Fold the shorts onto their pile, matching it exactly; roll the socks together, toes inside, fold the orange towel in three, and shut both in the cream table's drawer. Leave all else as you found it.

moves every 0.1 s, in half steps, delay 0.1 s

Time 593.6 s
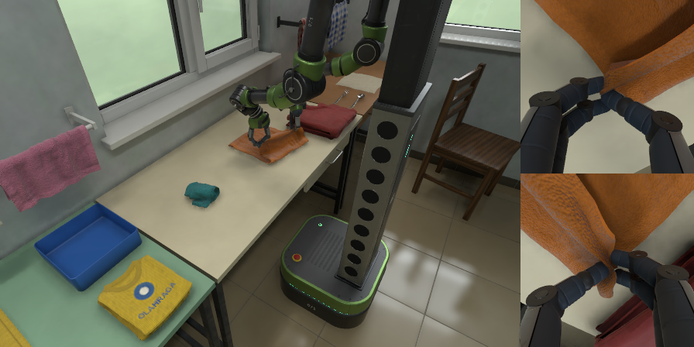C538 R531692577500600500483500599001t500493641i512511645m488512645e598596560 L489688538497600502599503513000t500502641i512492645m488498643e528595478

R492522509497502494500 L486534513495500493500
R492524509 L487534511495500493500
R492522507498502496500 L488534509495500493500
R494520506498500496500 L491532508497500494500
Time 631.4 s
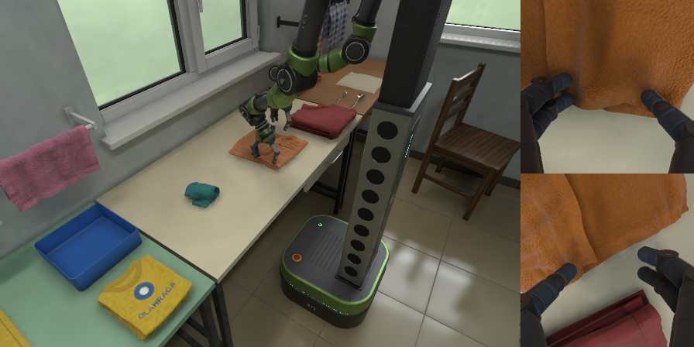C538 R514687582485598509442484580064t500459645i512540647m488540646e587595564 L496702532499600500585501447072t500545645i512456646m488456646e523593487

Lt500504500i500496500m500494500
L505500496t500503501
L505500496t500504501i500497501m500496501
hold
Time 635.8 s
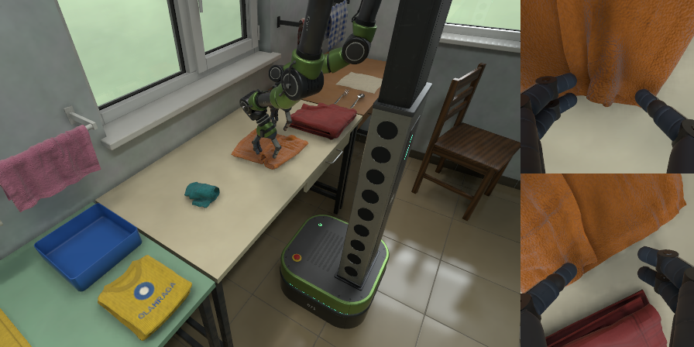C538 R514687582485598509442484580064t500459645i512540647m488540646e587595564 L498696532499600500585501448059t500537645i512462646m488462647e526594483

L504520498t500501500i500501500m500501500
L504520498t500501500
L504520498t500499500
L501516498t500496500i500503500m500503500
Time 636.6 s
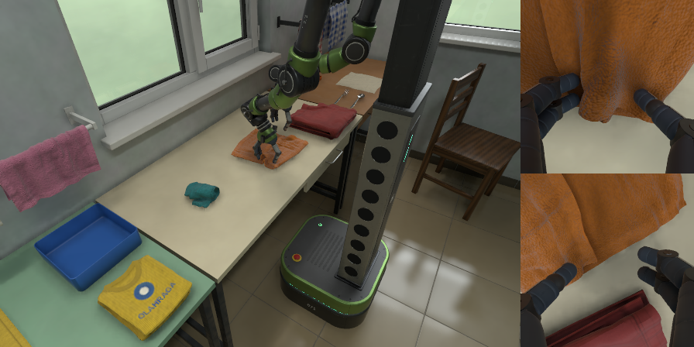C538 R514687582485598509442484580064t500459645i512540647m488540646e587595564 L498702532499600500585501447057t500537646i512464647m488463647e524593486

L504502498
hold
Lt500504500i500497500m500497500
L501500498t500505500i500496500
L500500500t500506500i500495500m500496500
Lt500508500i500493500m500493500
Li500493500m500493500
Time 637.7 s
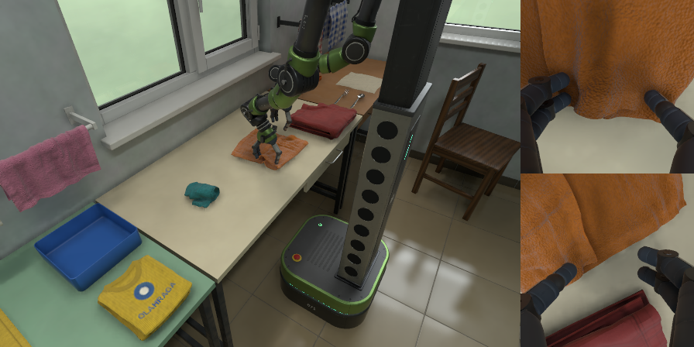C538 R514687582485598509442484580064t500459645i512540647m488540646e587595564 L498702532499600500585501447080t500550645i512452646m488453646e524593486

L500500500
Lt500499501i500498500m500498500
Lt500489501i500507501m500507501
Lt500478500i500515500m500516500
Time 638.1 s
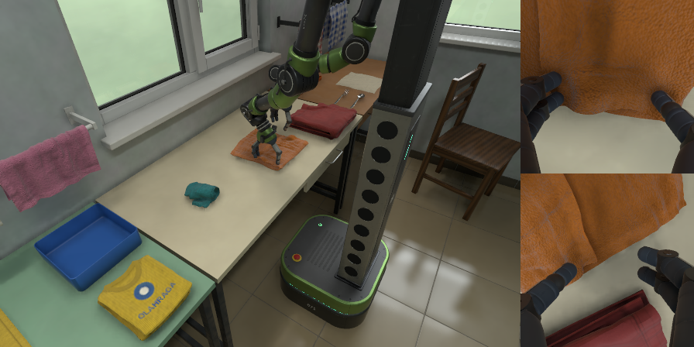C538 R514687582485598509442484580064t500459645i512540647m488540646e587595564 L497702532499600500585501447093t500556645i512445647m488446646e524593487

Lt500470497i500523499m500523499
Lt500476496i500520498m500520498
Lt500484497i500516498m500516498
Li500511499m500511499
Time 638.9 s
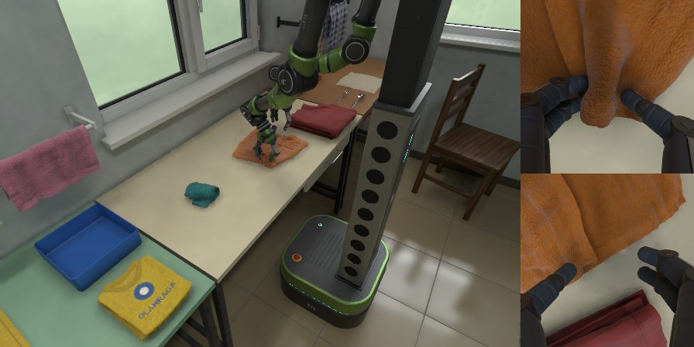C538 R514687582485598509442484580064t500459645i512540647m488540646e587595564 L497702532499600500585501447031t500523644i512474646m488475645e523593487

R505500496 L501496498t500502501i500500501m500499501
R513500489 L501488498t500508501i500495500m500494501
R524498482 L501476498t500513501i500490500m500490501
R533498475t500501500i500499500m500499500 L503466499t500513501i500490500m500489500
R541498468501494498500t500503500i500498500m500498500 L504456498m500492500
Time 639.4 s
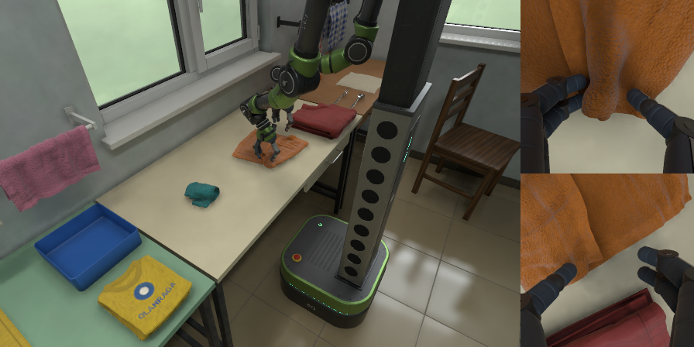C538 R516687580485598509442484580064t500459645i512540647m488540646e589596563 L497700533499600500585501447046t500532645i512468646m488469647e525594485

R545500466502486497500t500507500i500495500m500495500 L504450498i500496500
R548502465502478497500t500502500i500499500m500499500 L507452495t500502500
R547502467502474497500t500509499i500493499m500493499 L510460494t500499500i500501500m500501500
R547504467502474497500t500502500i500497500m500497500 L516472488501506503500t500497500i500502500m500502500
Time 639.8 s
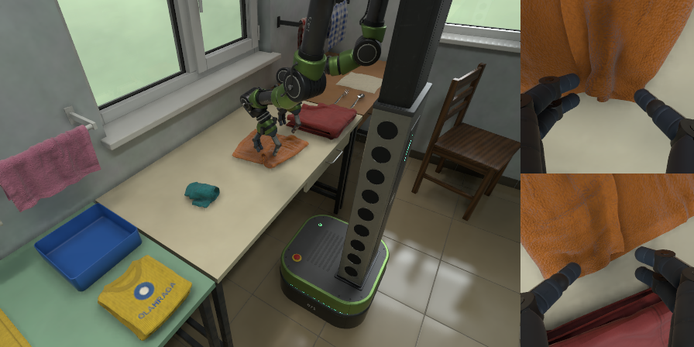C538 R524687574486599509435484574057t500463645i512537647m488537647e596596561 L498691532499600500585501447057t500538645i512463646m488463646e528595480

R548506465502478497500t500505500i500496500m500496500 L521486487504516505500t500493499i500505500m500505500
R549508463500480496500t500500501 L529498482507524508500t500498500i500502500m500502500
R552510461500482496500t500504500i500497500m500497500 L534504478508528509500t500492498i500507499m500507499
R550512462500484496500t500500501i500500501m500500501 L540506475507526508500t500499500i500503500m500503500
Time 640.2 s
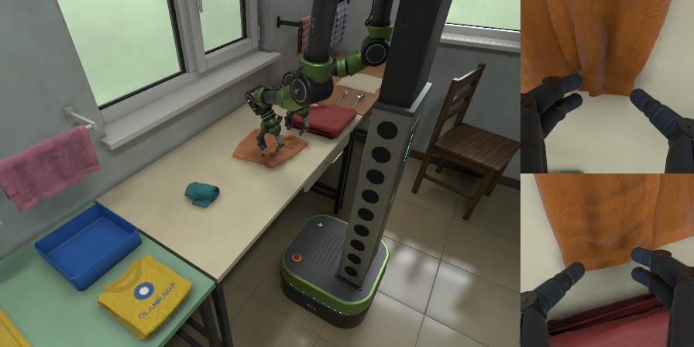C538 R532688568487599508425485564048t500467645i512533646m488533646e603596559 L502689530496600503579506439050t500533645i512467646m488466646e533596474

R548514465500486496500t500504500i500497500m500498500 L541510473507524508500t500495500i500504500m500504500
R539514472499488497500t500499500i500499500 L537512475505520507500t500502501i500499500m500499500
R529512477501490498500 L531512478506516506500t500497500i500503500m500503500
R520508486 L521508487503510502500t500501500i500500501m500500501
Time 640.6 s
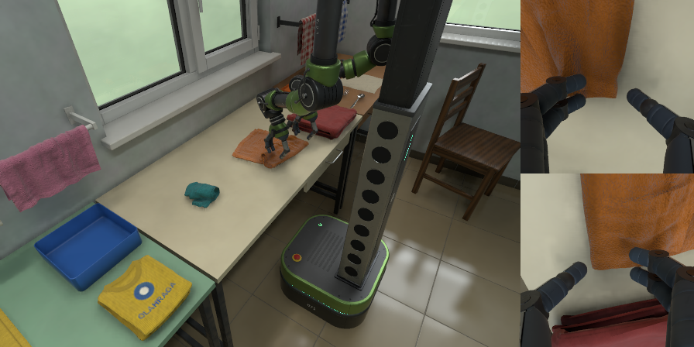C538 R541691561489599507419487557045t500469645i512531647m488531646e610595559 L509691525491599509568512428043t500530645i512470646m488470646e539596464

R511502493500496500500 L511504493502506501500
R504500498 Li500499500
Lt500501501
hold
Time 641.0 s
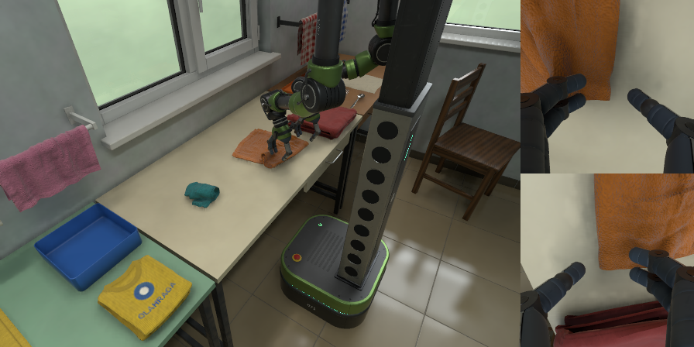C538 R542692561489599507418487555046t500468645i512531647m488531646e611595559 L510692524491599510566513426043t500530645i512470647m488470647e540596463

hold
R500502500 L501502498
R500508500t500501500 L500508500500498500500
R498514499 L500516500
R497522501i500499500 L500522500500496500500
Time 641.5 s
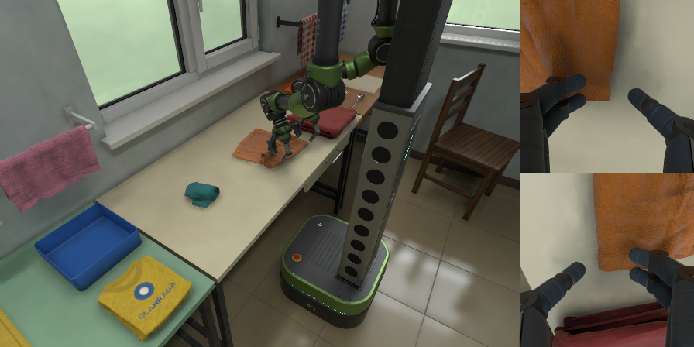C538 R542693561489599507418487555046t500468645i512531647m488531646e610595559 L510693524491599509567513427044t500531646i512470646m488470647e540596463

R496528502t500502500i500498500m500498500 L499528502
R498532503t500501500i500499500m500499500 L497532501500496500500
R496532502 L497532501500496500500
R497532501t500499500 L501530498
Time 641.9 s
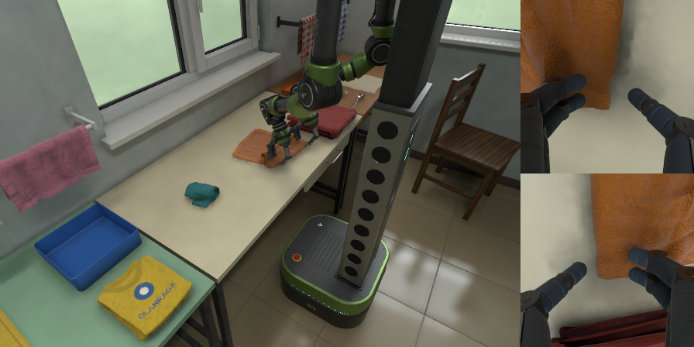C538 R541699561489599507418487555043t500470645i512530647m488530646e606596559 L510699524491599509569513428044t500531646i512470646m488470647e538596467

R500526500 L501526498
R501520498 L500520500
R501512498 L501514498
R503506499
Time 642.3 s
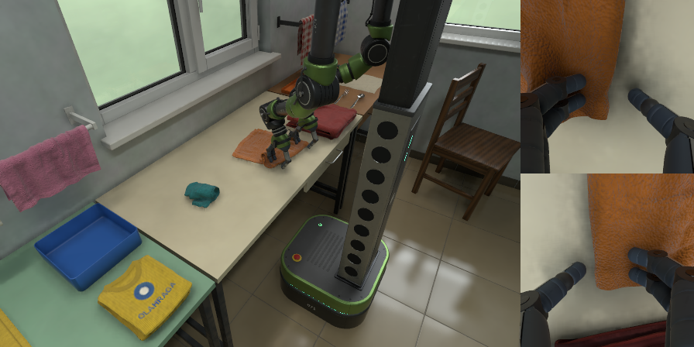C538 R541703561489599507418487555044t500469645i512530647m488530646e603596560 L510703524491599509569513429044t500531646i512470646m488470647e537596469

L503502499m500500499
hold
Lm500501499
Rt500501500i500499500 Lt500499500m500501500
Rt500502500i500498500m500499500 L500502500t500497499i500501500
R500502500t500506499i500495499m500495499 L499502502502500501500t500493498i500504499m500504499
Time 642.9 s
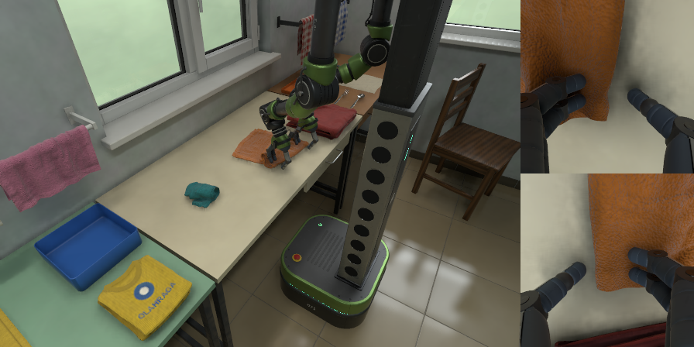C538 R541703561489599507418487555044t500469645i512530647m488530646e603596560 L510703524491599509569513429043t500530646i512470646m488470646e536596470

R499500502502500501500t500512497i500490498m500490498 L498502503503500502500t500488497i500509498m500509498
R497500501502500504500t500519494i500485496m500485496 L498500503502500504500t500482495i500514497m500514497
R497500501t500516495i500486497m500487497 Lt500484495i500514497m500514497
Rt500508498i500492498m500492499 L499498502502500504500t500506503i500499502m500499502
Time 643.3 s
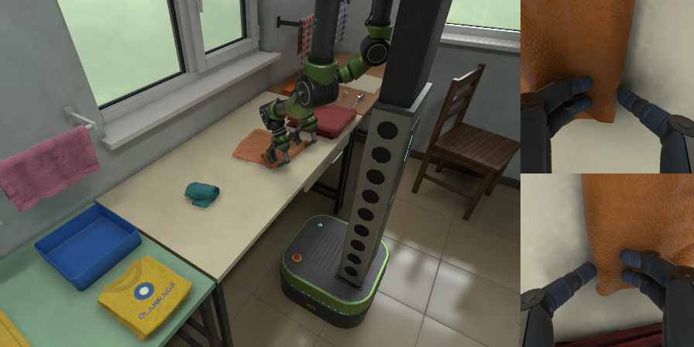C538 R541703562488599508418486555019t500483642i512519644m488519644e603596560 L509703525490599510569514429019t500516642i512479644m488480644e536596470

R499500502501500503500t500502501i500496500 L499500502t500511505i500496503m500495503
R499500502502500504500t500497503i500500502m500500502 L497500501503500502500m500494503
R499500502504500505500 L499500502505500503500t500500501i500500501m500500501
R500498500505500507500t500492504i500506503m500505503 L500500500506500506500t500494498i500503499m500503499
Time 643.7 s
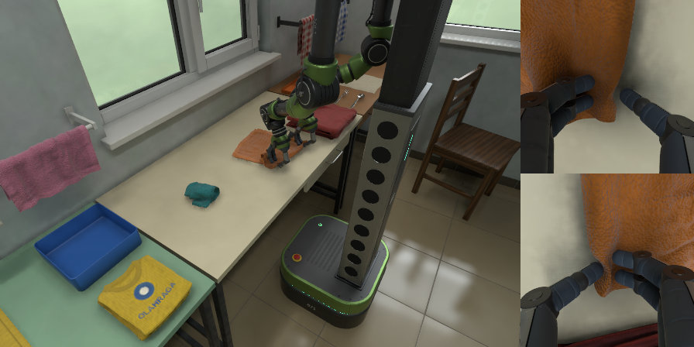C538 R540703562486599509418484555010t500487642i512514644m488515644e604596560 L509703525488599512568517429027t500522645i512479646m488478646e537596469

R500498500505500507500 L499500502506500506500t500489497i500507498m500507498
R500500500505500507500t500496502i500504502 L499500502506500506500t500486495i500510497m500511497
R498500499505500507500t500501500i500499500m500499500 L500500500508500507500t500488496i500510497m500510497
R500500500505500507500t500505499i500495499m500496499 L500500500508500507500t500489496i500510497m500510497
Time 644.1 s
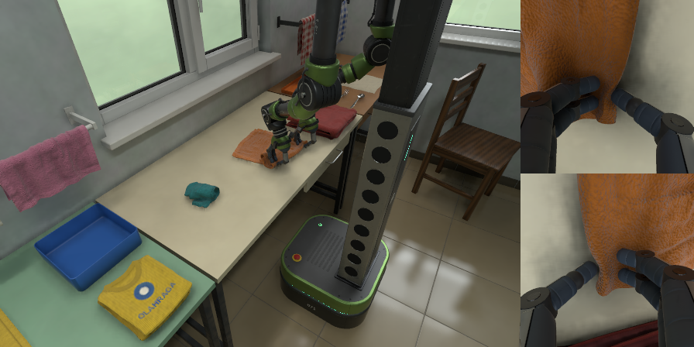C538 R540703562482598512419478554021t500481645i512518647m488518646e606596559 L508703526485598515568521430008t500511642i512486644m488486644e538596467

R500500500507500508500t500510496i500491497m500492497 L500500500508500507500t500492497i500508498m500508498
R500500500507500508500t500515494i500487496m500488496 L500500500506500506500t500495499i500505499m500506499
L500500500506500506500t500497500i500503500m500504500
R500500500502500504500t500506498i500494498m500494499 L500500500502500504500t500499501i500502500m500503500
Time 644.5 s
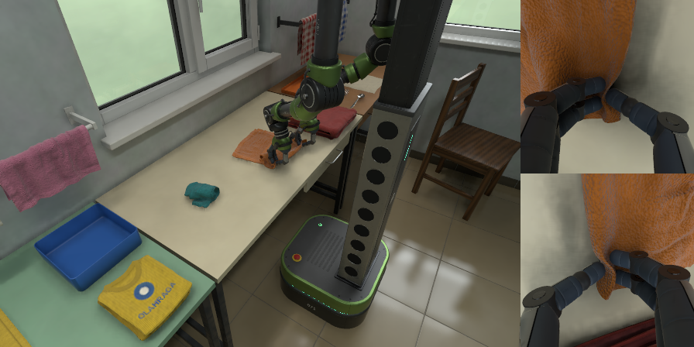C538 R539703562477596516420472553002t500491642i512510645m488511644e609595560 L508703526481596520567528431001t500507641i512490644m488489645e539596464

Rt500502500i500497499m500497500 Lt500501501i500500501m500501500
Rt500500501i500499500m500499501 Lt500502502
Rt500499502i500500501m500501501 Lt500503502i500499501m500500501
Rt500497502i500501501 Lt500503502i500498501m500499501
Rm500501501
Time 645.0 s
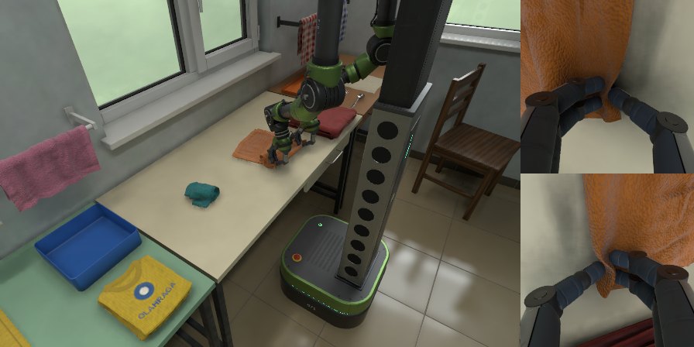C538 R539703563476596516420471553005t500489644i512511645m488511645e609595560 L508703526480596520567528431005t500510644i512489645m488488646e539596463

hold
Rm500501501
hold
Rm500501500 Lt500501500
Rt500499501i500502501 Lt500502501m500499501
Ri500501501m500499500 Lt500501500
Rt500503499i500498499m500497499 Lt500497499i500502500m500502500
Rt500508497i500494498m500493498 Lt500493497i500504499m500505498
Rt500509497i500493498m500493498
Rt500510495i500491497m500491497 Lt500492497i500506498m500507497
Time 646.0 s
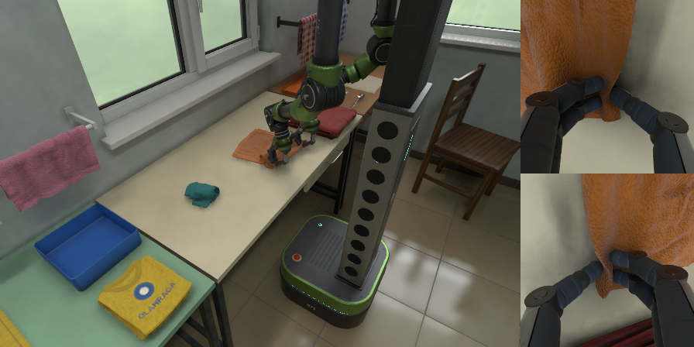C538 R539703563476596516420471553005t500488644i512510646m488510646e609595560 L508703526480596520567528431004t500510644i512489646m488488646e539596464

Rt500513494i500489496m500489496 L501498498t500490495i500509496m500509496
R503498499t500518490i500485493m500485493 Lt500485492i500512494m500513494
Rt500522488i500482492m500482492 Lt500480488i500517492m500518491
Ri500482491
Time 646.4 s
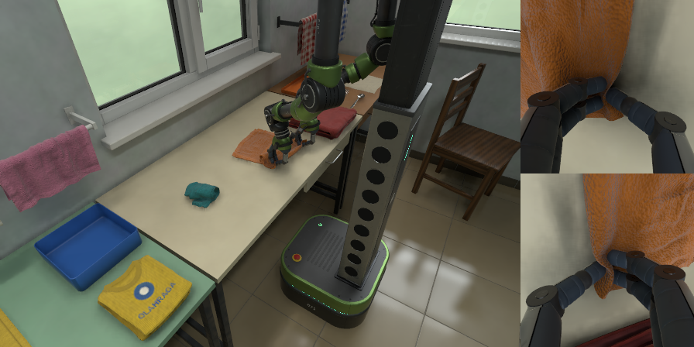C538 R539703563476596516420471553001t500490643i512509645m488508645e609595560 L508703526480596520567529431000t500507643i512491645m488490645e540596463

R501500498m500483492 Lt500480489m500518492
Rt500522488
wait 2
R503496499499500502500 L504496498501496503500
R504492498501500503500 L506492497501494503500
R505486499502500504500 L510486494501490505500
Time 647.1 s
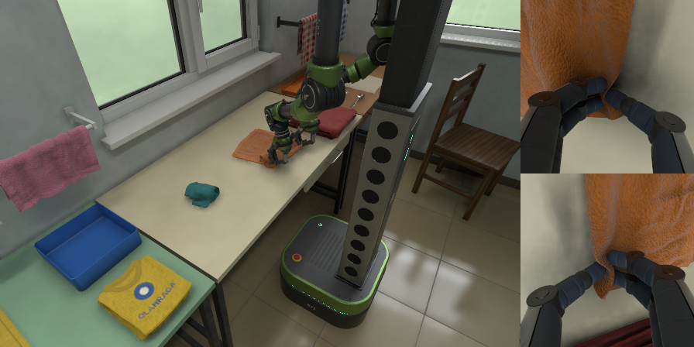C538 R539702562476596516421471553000t500491643i512508645m488507645e610595560 L508702526479596520567529432000t500506642i512491645m488490645e540596463

R505482496505500507500 L511482493502486508500
R506478497507500508500 L515480490503484511500
R508476493506500510500 L516478488506484510500
R508476493506500510500 L519478488508486509500
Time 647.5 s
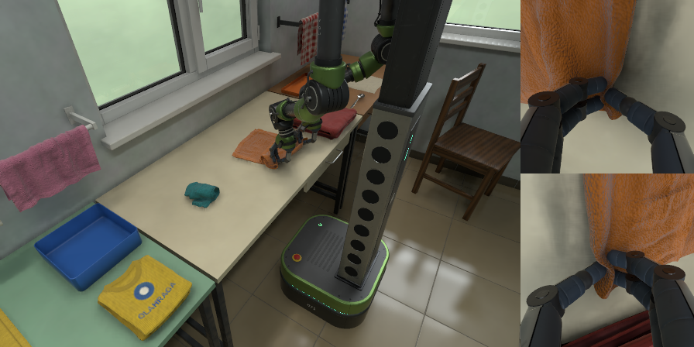C538 R540699562472594519422466552000t500491643i512508645m488507645e614595560 L510699525472594519571534438000t500506642i512491645m488490645e541596458

R510478494506500510500 L520478486509488508500
R507482495506500510500 L518480485509490508500
R507484495507500508500 L517482487510490506500
R507486495505500507500 L513486489509492505500
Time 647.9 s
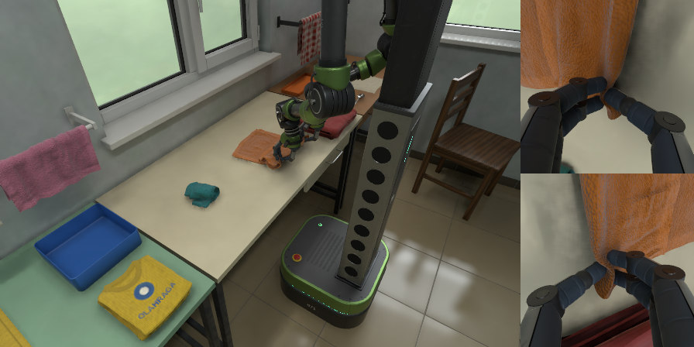C538 R541695561466591522424459551000t500491643i512508645m488507645e620593561 L513695522466591522574540446000t500506642i512491645m488490645e544594450

R506490497504500505500 L510490490505494503500
hold
L504498498
L502500501502500501500
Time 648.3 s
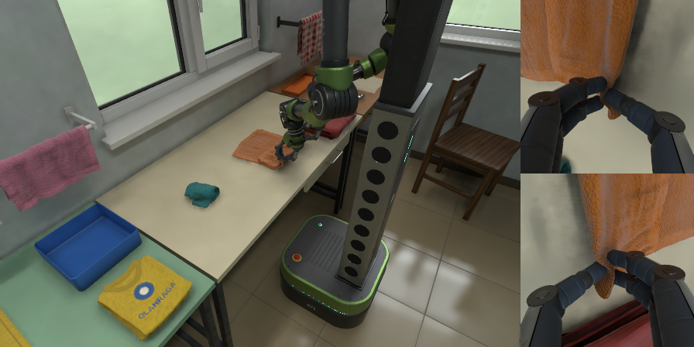C538 R542694561464590524425456550000t500491643i512508645m488507645e623593562 L515694521464590524575543450000t500506642i512491645m488490645e544593445

hold
R503500499
hold
hold
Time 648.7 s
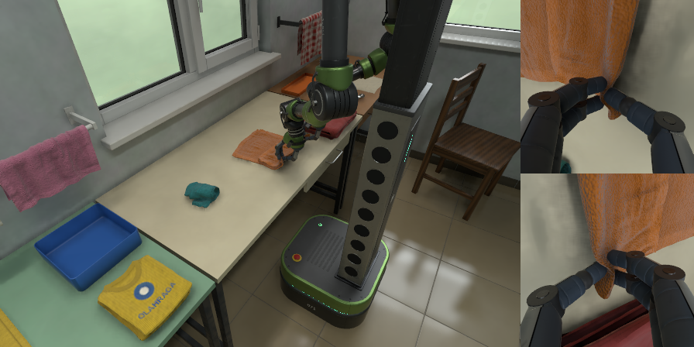C538 R542694561464590524425456550000t500491643i512508645m488507645e624593562 L515694521463590524575544450000t500506642i512491645m488490645e544593445

hold
R503502499 L504502498498500499500
R504506498498500499500 L505506496498500496500
R506512497496500495500 L508512493496500495500
R507516495495500493500 L511516493495500493500
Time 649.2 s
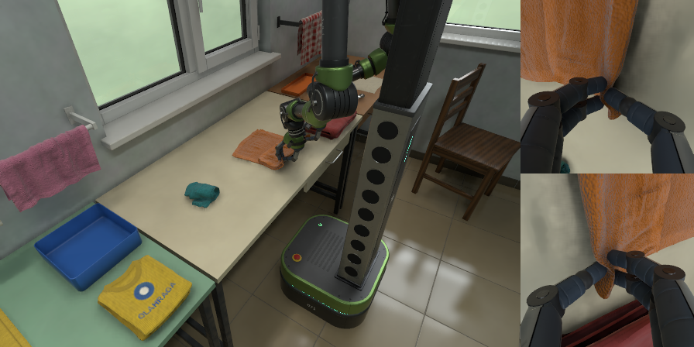C538 R543695560464591523425458550000t500491643i512508645m488507645e623593562 L515695521465591523575542449000t500506642i512491645m488490645e544593446

R508520493494500490500 L514520492493500492500
R507522492493500489500 L512522491494500490500
R506524494493500489500 L511524493493500489500
R506522497493500489500 L508522493494500487500
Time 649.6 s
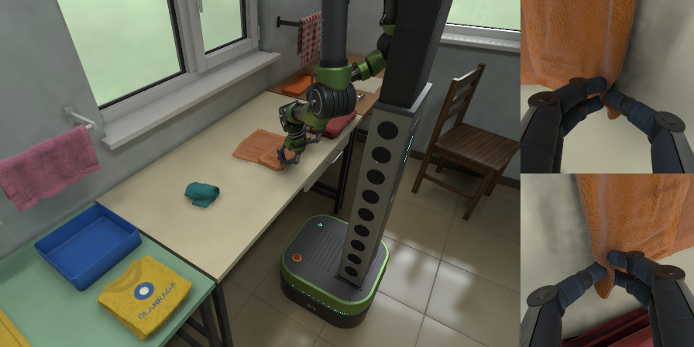C538 R544698559470593520423464552000t500491643i512508645m488507645e620593562 L518698519469593520577537448000t500506642i512491645m488490645e544594448

R504518498494500490500 L506518497493500489500
R504514498495500493500 L505514496
L503508499496500495500
hold
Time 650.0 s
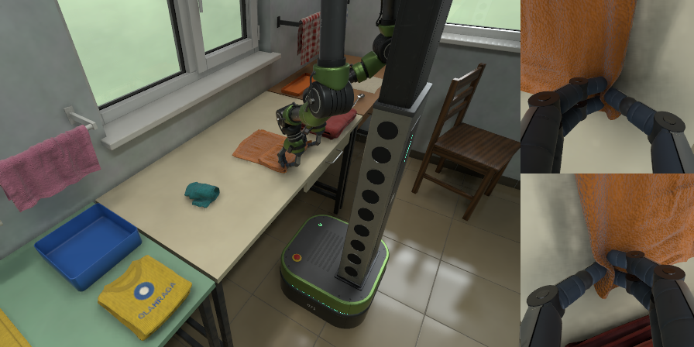C538 R545702559475595517421470553000t500491643i512508645m488507645e616594561 L519702519475595517579530447000t500506642i512491645m488491645e543595452

hold
hold
R503500499499500497500t500517492i500486494m500487494 Lt500486493i500512495m500514494
R503500499498500496500t500514493i500488495m500489495 L501500498498500499500t500488494i500511496m500512495
Rt500510496i500492497m500493497 L501500498499500497500t500492497i500507498m500508497
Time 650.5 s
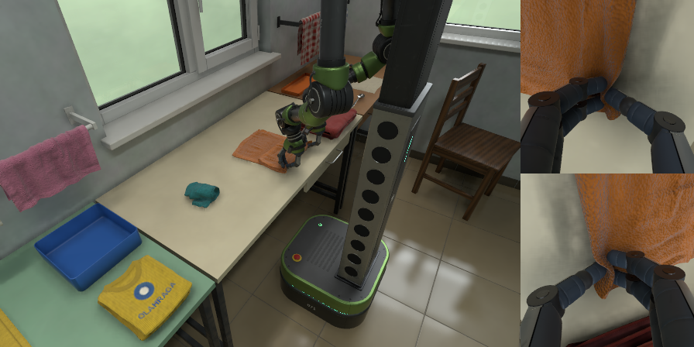C538 R545702559476596516421471553000t500491643i512508645m488508645e616594561 L519702518476596516580529447000t500506642i512491645m488491645e543595453

R501498498498500496500t500500499i500501500m500502500 L501498498498500496500t500503501i500499500m500499500
R501498498498500496500t500493502i500507501m500508501 L503498499498500496500t500510502i500493501m500494501
R501498498498500496500t500492502i500508501m500508501 L503496499498500496500t500511503i500493501m500494501
R502498501t500489502i500511501m500511501 L502496501498500496500t500513502i500490501m500491501
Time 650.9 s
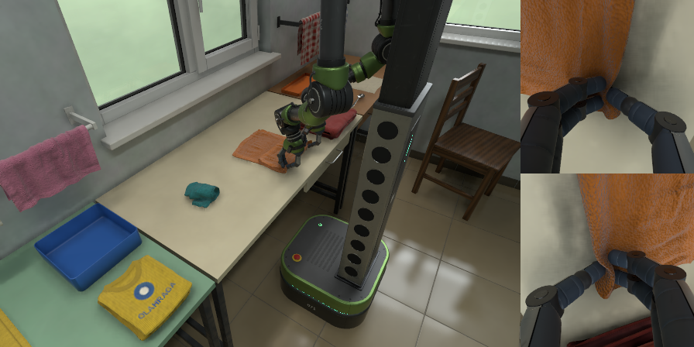C538 R545702558478597514420474554008t500487644i512512646m488512646e615595560 L519702518478597514580526446007t500512644i512488646m488488646e543595453

R500496500498500496500t500494501i500506501m500506501 L500496500t500506501i500495501m500495501
R500494500t500495500i500505500m500505500 L500496500498500496500t500506500i500494500m500494500
R500492500t500497500i500503500m500503500 L501494498498500496500i500496500m500496500
R500492500498500499500t500496500i500504500m500504500 L503492499498500496500t500505500i500494500m500494500
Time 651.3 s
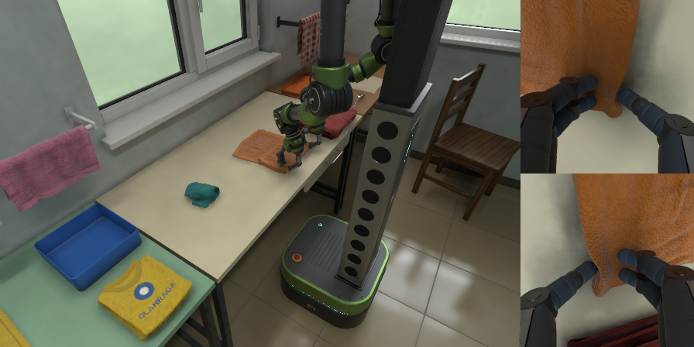C538 R545701558480597513419476554024t500479646i512520647m488520647e614595560 L519701518480597513581524446024t500521645i512480647m488481647e543595454

R501490498i500504500m500504500 L503490499498500496500i500496500m500496500
R501490498499500497500t500496500i500504500m500504500 L503490499498500496500t500505500i500494500m500494500
R501488498499500497500i500503500m500503500 L501488498498500496500i500496500m500496500
R500486500498500496500t500496500i500504500m500504500 L501488498496500495500t500506500i500494500m500494500
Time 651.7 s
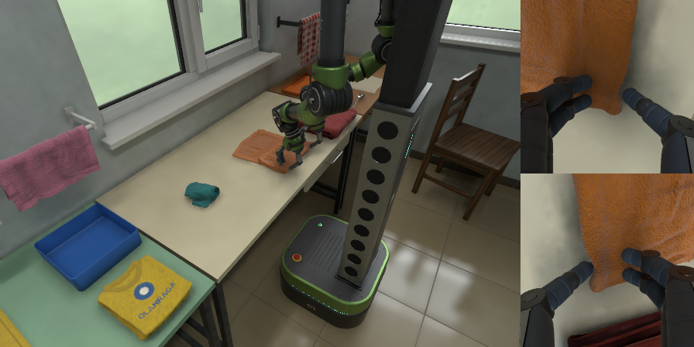C538 R545699558481597512419477554032t500475646i512524647m488524647e614595560 L519700518483598511581521445035t500526646i512475647m488475647e543595454

R500484500t500497500 L501488498496500495500t500504500i500497500m500496500
R500484500t500497500i500503500m500503500 L500488500496500495500t500506500i500495500m500494500
R500484500499500497500i500502500m500502500 L500486500498500496500t500503500m500496500
R499482502 L500486500499500495500t500505500i500494500m500494500
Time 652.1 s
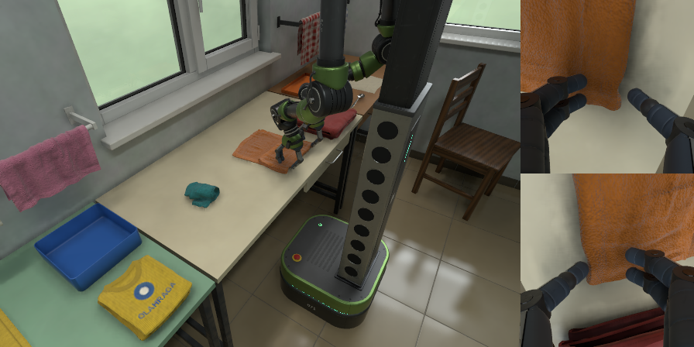C538 R545697558482598511419479554039t500471646i512527647m488527647e615595560 L520698518485598509582517445044t500531646i512470647m488470647e543595455

R495478504499500497500t500499500i500501500m500502500 L500486500499500495500i500496500m500497500
R493476505i500501500m500501500 L497484501496500495500t500506500i500494500m500494500
R490474506497500498500t500499500i500502500m500501500 L496484502496500495500t500504500i500496500m500497500
R490474506t500499500i500501500m500501500 L496482502496500495500t500506500i500494500m500494500
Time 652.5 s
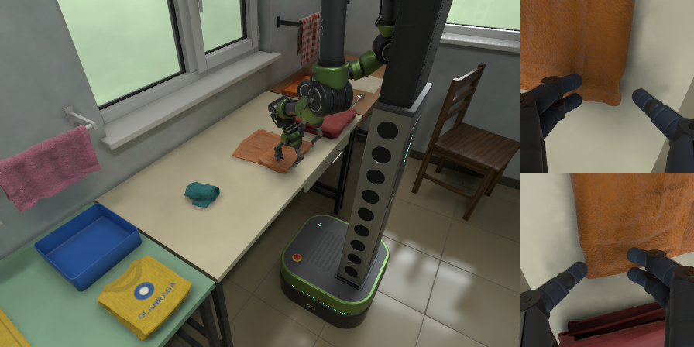C538 R544693559484598511418481554042t500470646i512529647m488529647e615595559 L519695518489599507582513445056t500537646i512464647m488464647e543595456

R489474507 L497484501498500496500
R493482505499500497500 L497488501
hold
L501498498
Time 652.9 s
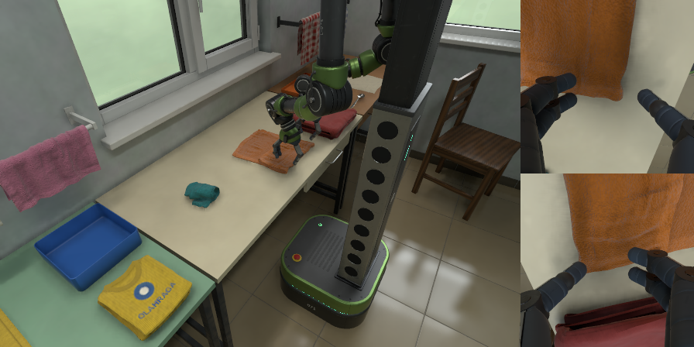C538 R542689560485598509418483555043t500469646i512530647m488530647e614595559 L518692518491599506583511445065t500542646i512460647m488460647e543595456

hold
hold
R501500498501500503500 L493498505501500498500t500499500i500501500m500501500
Rt500501500i500499500m500499500 L481496510505500499500t500497500i500503500m500503500
R499500497501500505500 L467494518508500498500t500495500i500504500m500504500
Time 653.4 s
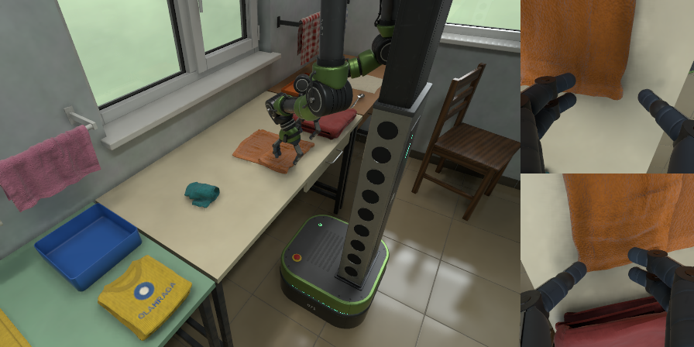C538 R542689560485598509418483555043t500469646i512530647m488530647e614595559 L518692518491599506583511445065t500542646i512460647m488460647e543595456

R499498495 L456494521510500499500t500497500i500503500m500503500
R497500489501500505500t500504499i500497499m500497499 L447494527513500498500t500495500i500504500m500504500
R493500484500502507500t500503500i500497500m500497500 L444494530515500497500t500488498i500509499m500509499
R489500482500500507500t500505499i500496499m500497499 L440496532517498498500t500498500i500501500m500501500
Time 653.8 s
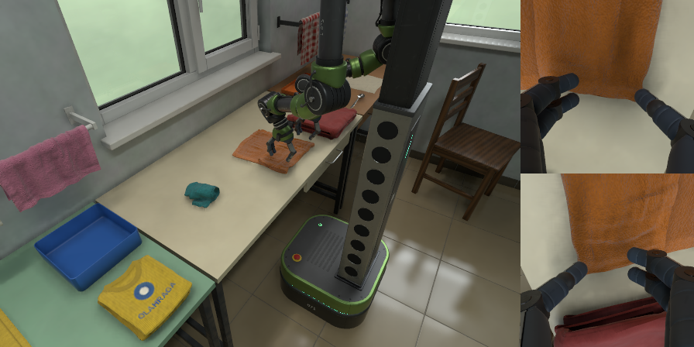C538 R542689559482598510419480555039t500472645i512528646m488528646e616594559 L510691523493599513583513445056t500536646i512464647m488464647e542596462

R489498480499500509500t500502500i500497500m500498500 L441498531517498498500t500492499i500507499m500507499
R483500474499500509500t500504499m500497500 L441500531514498499500t500499501i500503500m500503500
R478502466498500511500t500508498i500494499m500494499 L441502531514500499500t500495500i500504500m500504500
R469504457497500512500t500501500i500499500m500500501 L440504532514500499500t500487497i500510498m500510498
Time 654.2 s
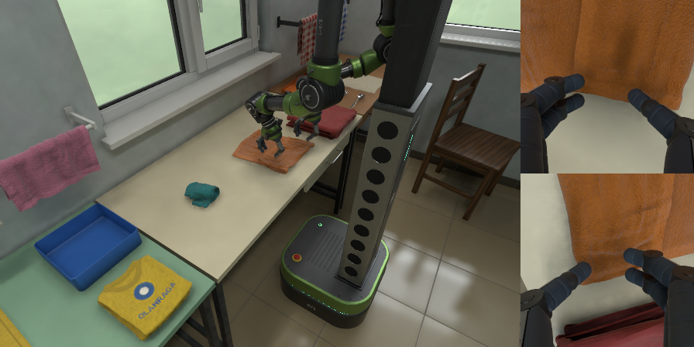C538 R539689556478597510420476555033t500475645i512525646m488526646e616594560 L500691528494597522583517447043t500529645i512470646m488470646e539596466

R462506450497502512500t500506499i500495499m500496499 L442508533514498499500t500496500i500504500m500504500
R457510443497502512500t500499502i500499501m500498501 L444510533513498498500i500504501m500504501
R450510439497500512500t500503500i500498500m500497500 L445512531513498498500t500499501i500501501m500502501
R448510438497500512500t500510497i500492498m500491498 L450512527513498498500t500488497i500509498m500509498
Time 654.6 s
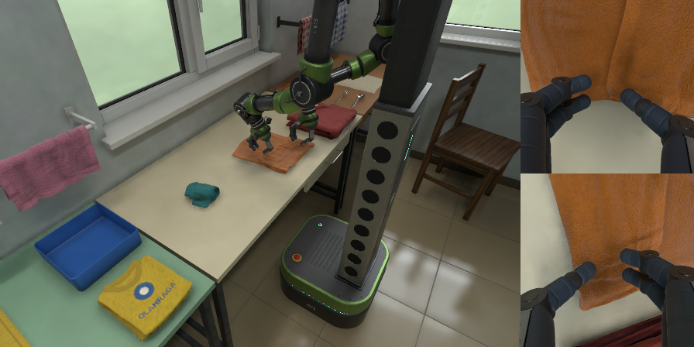C538 R532690547471595510423470556024t500480644i512521646m488522646e612595562 L489692535495595531584520450031t500523645i512475646m488475646e532596473

R446510437496500511500t500501500i500499500m500499500 L457514523513498498500t500497500i500505500m500505500
R445512439497500510500t500503499i500497499m500497499 L466516520511500497500i500501500m500501500
R441510438498500508500t500496502i500500501m500500501 L469518517508500498500t500497500i500503500m500504500
R438512444498500508500t500500501m500499500 L474522513t500500502i500501501m500502501
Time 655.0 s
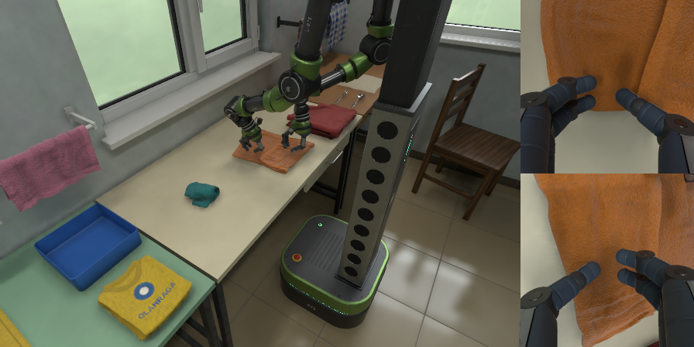C538 R522692536464593508425466556017t500484644i512518645m488518646e604596562 L481695540497592538585523452021t500519644i512480646m488480646e524594479

R440514447t500499501m500499501 L480524511503500499500t500498500i500502500m500502500
R452522459497500505500t500502500m500499500 L487526506503500499500t500492497i500508498m500507498
R465528468t500506498i500496499m500496499 L494524503t500499500i500501500m500501500
R481534480t500501500i500499500m500499500 L500520500t500497499i500502499m500503499
